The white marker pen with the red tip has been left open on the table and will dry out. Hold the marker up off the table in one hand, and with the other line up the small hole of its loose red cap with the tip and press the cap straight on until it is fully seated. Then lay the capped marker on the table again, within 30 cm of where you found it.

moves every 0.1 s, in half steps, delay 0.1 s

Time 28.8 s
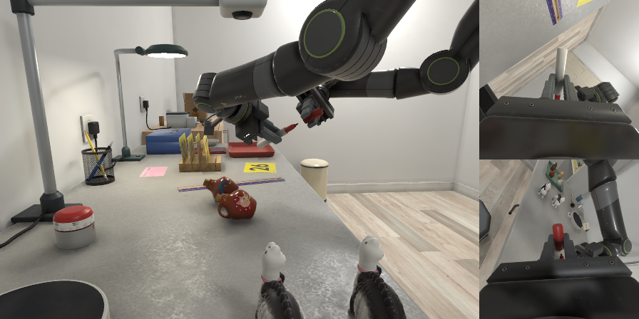C513 R540514425468537413438422490016e619488433 L525526441570550551498430571016e536481361

hold
R498500501
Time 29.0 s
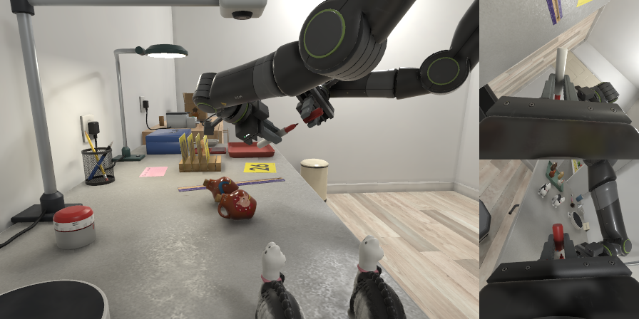C513 R539514425468537413438422490016e619488433 L525526441570550551498430571016e536481361

R494504502
R491506505501500502500
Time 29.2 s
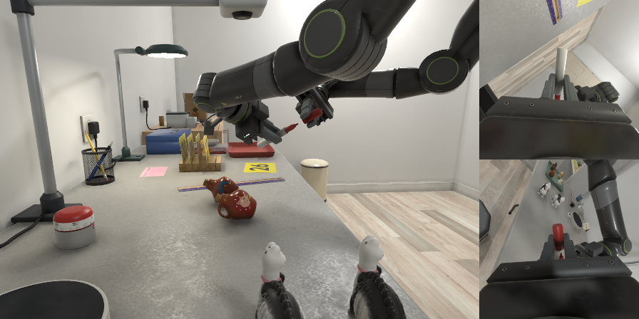C513 R538515426468537413438422490016e618488433 L525526441570550551498430571016e536481361

R489506505
R485508507
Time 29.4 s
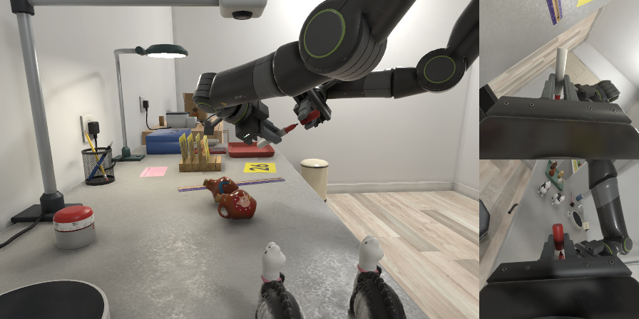C513 R537515426467536413438422490016e617487435 L525526441570550551498430571016e536481361

R486508509
R486508510
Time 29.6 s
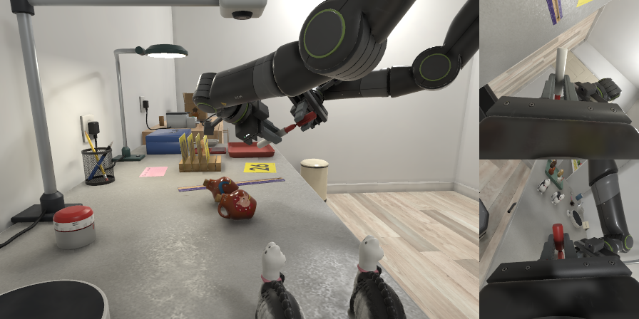C513 R535517428468536413438422490016e615485436 L524526441570550551498430571016e536481361

R486508510
R486510509
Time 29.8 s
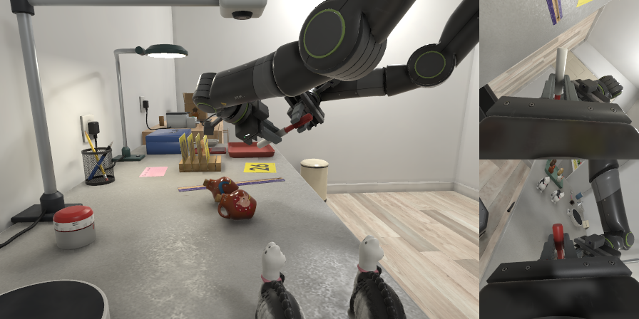C513 R533518429468536413439422490016e613483438 L525526441570550551498430571016e536481361

R488510508
R488508510
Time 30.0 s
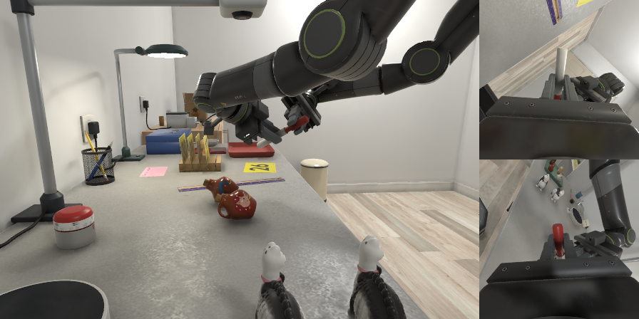C513 R531519430467536413439422490016e611481440 L525526441570550551498430571016e536481361

R490506507
R492506507
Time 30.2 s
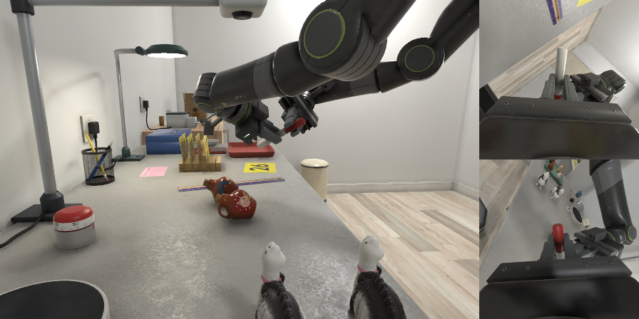C513 R530520431467536413439422490016e609479442 L524526441570550551498430571016e536481361

R494504506
R494504506
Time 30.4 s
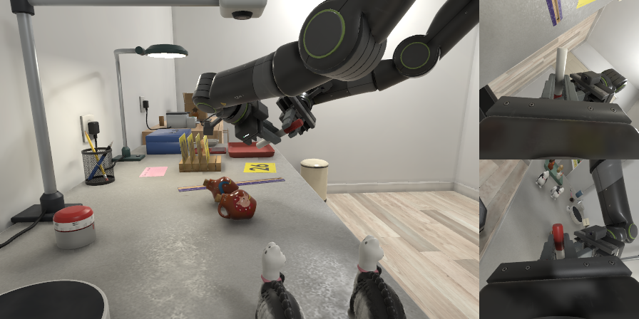C513 R529521431468536412439422490016e607477443 L524526441569550552498430571016e536481361

R494504506
R495504506
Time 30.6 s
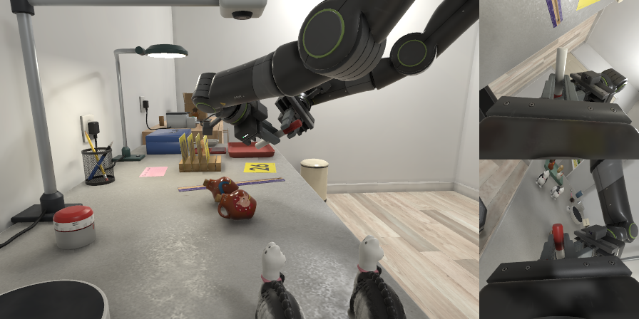C513 R529521431469536412439422490016e606476444 L523526441569551552498430572016e536481361

L513492496
hold
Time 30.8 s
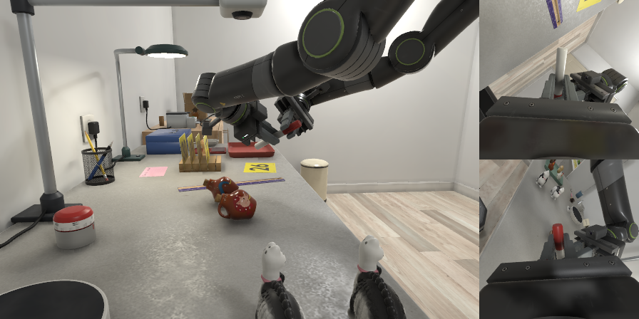C513 R529521431469536412439422490016e605476444 L523526441568551552498430572016e536481361

R499500504
R503498501
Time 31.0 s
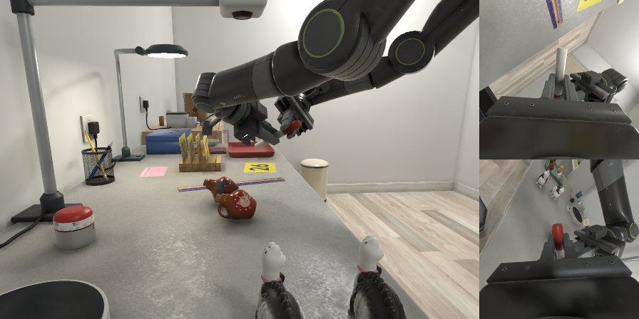C513 R529521431469536412439422490016e606476444 L523526441568551552498430572016e536481361

R508494498
R509494495
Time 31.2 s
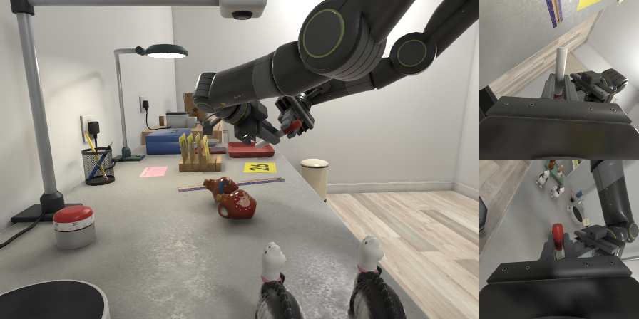C513 R529521431468537413438422490016e607478443 L524526441569550551498430571016e536481361

R509494495
R507494496
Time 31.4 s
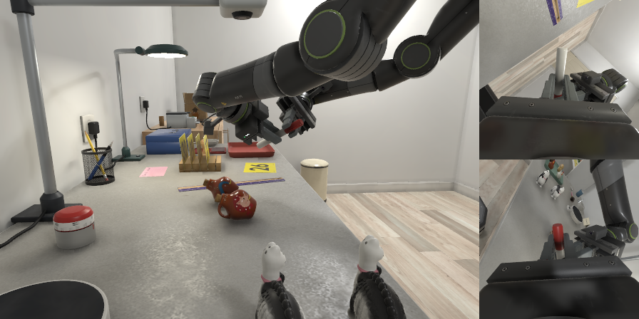C513 R530520431467537413438422490016e608479442 L525525441570550551498430571016e536481361

hold
hold
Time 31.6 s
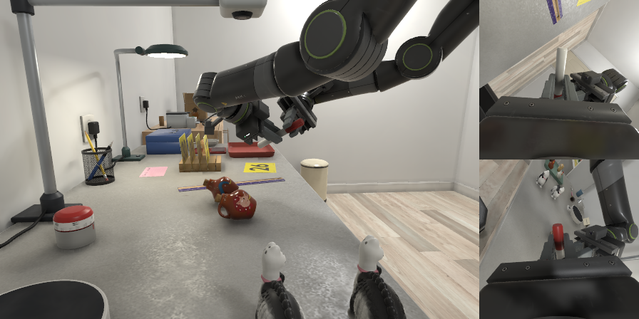C513 R530520431467537413438422490016e609479442 L525525441570550551498430571016e536481361

R503496497499500503529
hold
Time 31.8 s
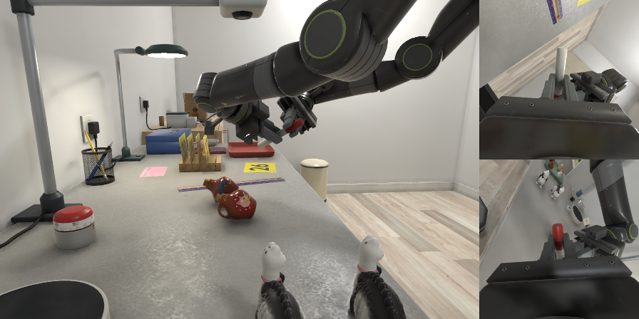C513 R530520431467537413438422490016e609479442 L525526440570550551498430571016e536481361

hold
hold
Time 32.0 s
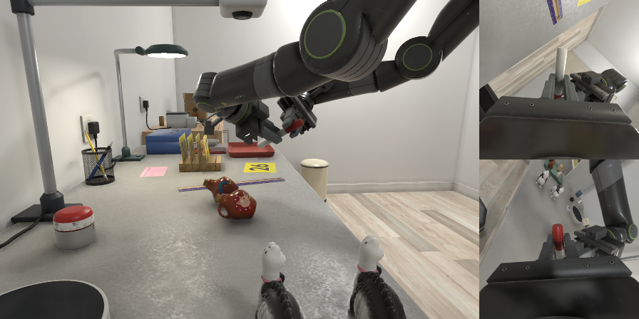C513 R530520431467536413439422490035e609479442 L525526441570550551498430571016e536481361

hold
R504498499
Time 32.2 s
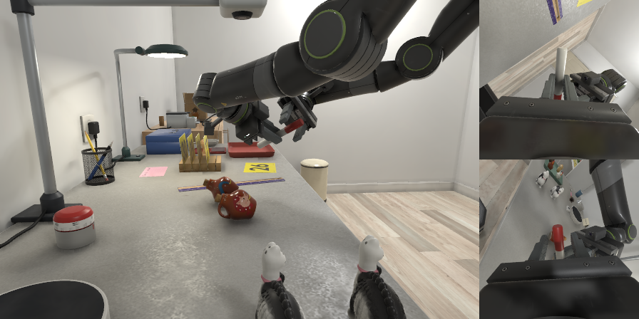C513 R530520431467536413439421491045e609479442 L525526441570550551498430571016e536481361

R504498501
R507494508
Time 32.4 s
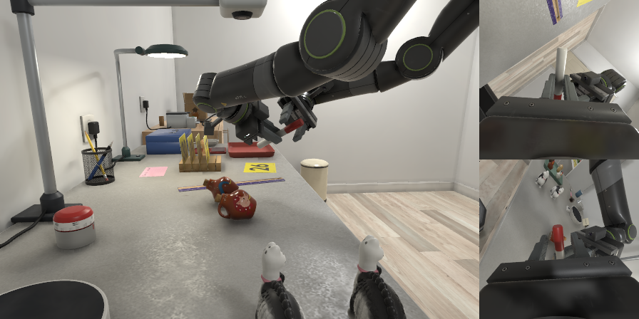C513 R530520431467536413439421491045e609479442 L525526441570550551498430571016e536481361

R509490516
R514484531 L503498495501500502500
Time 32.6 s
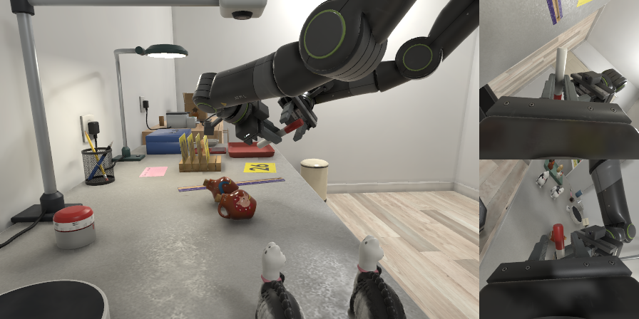C513 R531519433467536413439421490045e609479443 L525526441570550551498430571016e536481361

R521478546 L498498488499502504500
R527472559 L493502471497504509500
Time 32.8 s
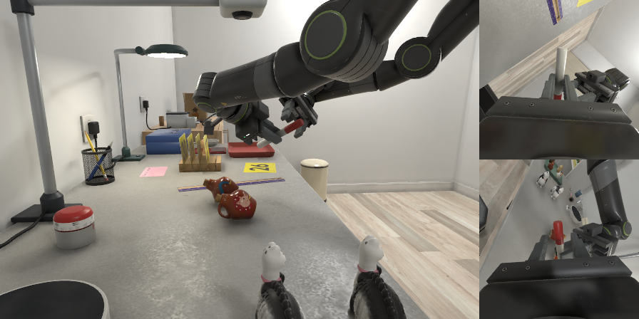C513 R533517440467536413439421491045e610478446 L524526439569552550500430572016e536482360

R528470565 L487504452496504516500
R525472555 L480508429493506523500
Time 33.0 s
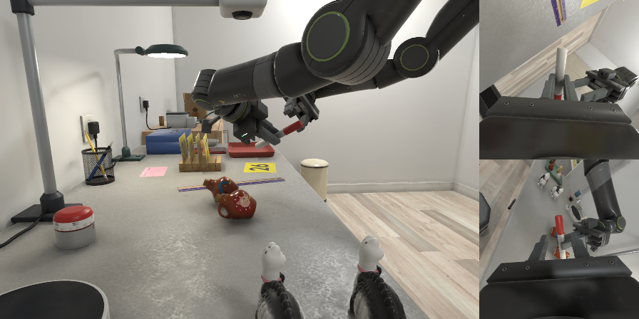C513 R536514445467536413439421491045e612477451 L523526435567556549504431573016e537484356

R518478538 L475510412490508530500
R510488520 L477510405489510531500
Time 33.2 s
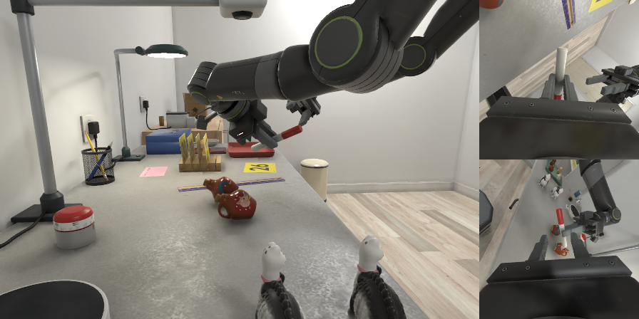C513 R537512450467536413439421491045e613476454 L519528425561565545514435575016e538487349

R506494506 L481510403487510531500
L482510407485508532500
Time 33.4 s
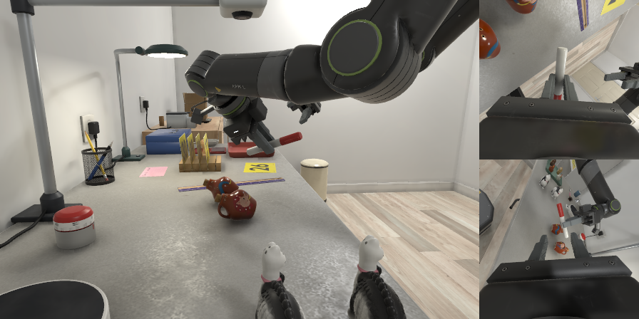C513 R538511451467536413439421491045e613475455 L517529414554575539525441577016e540490341

L484510409485506532500
L485508412482506531500
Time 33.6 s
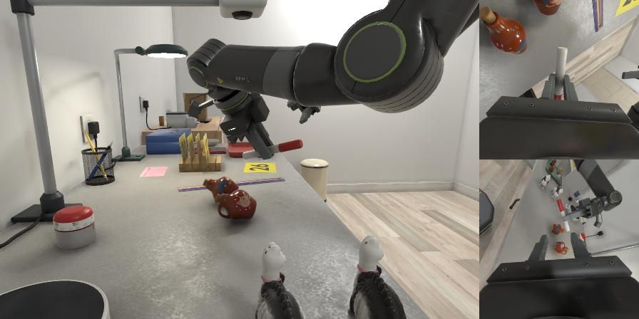C513 R538511451467536413439421491045e613475455 L515530404545583533533450580016e542492334

L487506416482506531500
L485506419482508531500
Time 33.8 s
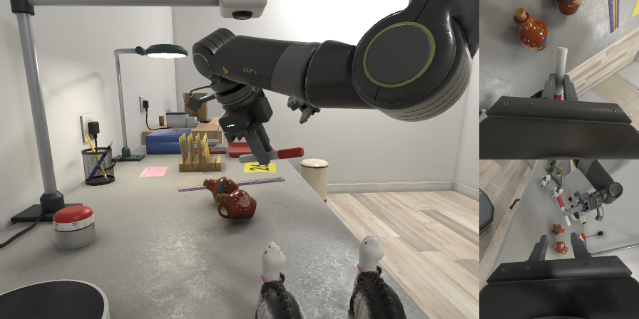C513 R538511451467536413439421491045e613475455 L513531395535590527541460582016e545493328

L485508423482508531500
L483510426482506531500
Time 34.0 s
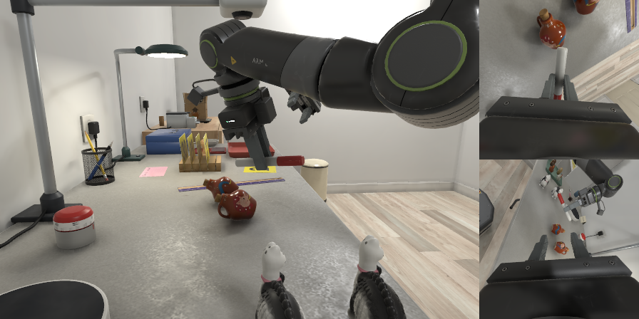C513 R538511451467536413439421491045e613475455 L510532384522596518549473583016e548494323

L483512430482506529500
L481520439481508527500
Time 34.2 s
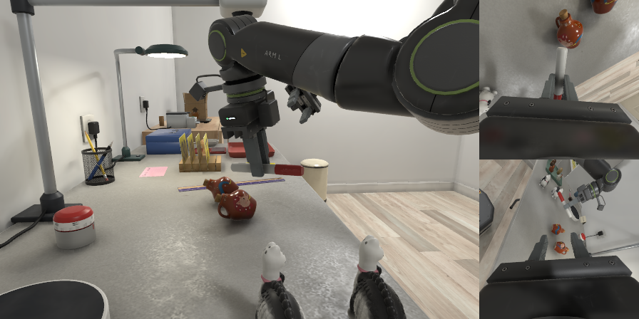C513 R538511451467536413439421491045e613475455 L509533378514598513552482583016e551495319

L482532449482510524500
L484550463484508517500
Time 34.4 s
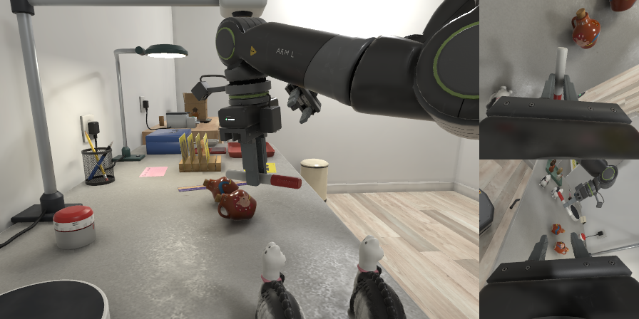C513 R538511451467536413439421491045e613475455 L506537372505600506556492582016e554496317

L488566476489506512500
L496576489
